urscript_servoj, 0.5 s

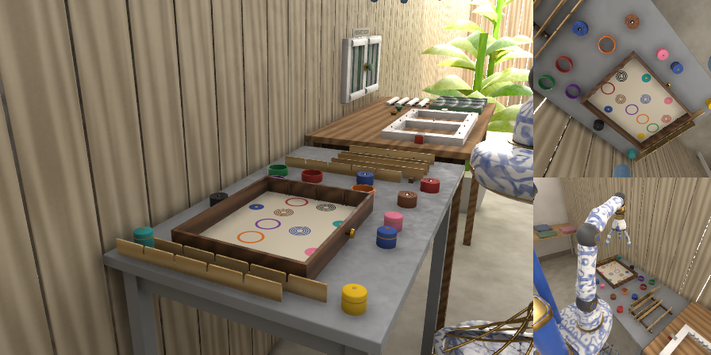R joints 2 5 14 72 -1 103 -79, 427 67 518, 0 0 -100, 0 100 0, 142, tips 0 -82 147, 71 41 147, -71 41 147. Torso joints 569. Base. Camera 486 1246 458, 22 -92 -32, -97 -23 -2
servoj([0.0316, 0.0898, 0.2366, 1.2561, -0.0216, 1.7985, -1.3713])
rq_move(0)
set_thumb([0.000, -0.082, 0.147])
set_index([0.071, 0.041, 0.147])
set_middle([-0.071, 0.041, 0.147])
set_torso([0.569])
set_base([0.000, 0.000, 0.0000])

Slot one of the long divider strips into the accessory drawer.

servoj([-0.0842, 0.3082, 0.2809, 0.9727, -0.0892, 1.8720, -1.2212])
rq_move(47)
set_thumb([0.000, -0.066, 0.147])
set_index([0.055, 0.032, 0.147])
set_middle([-0.055, 0.032, 0.147])
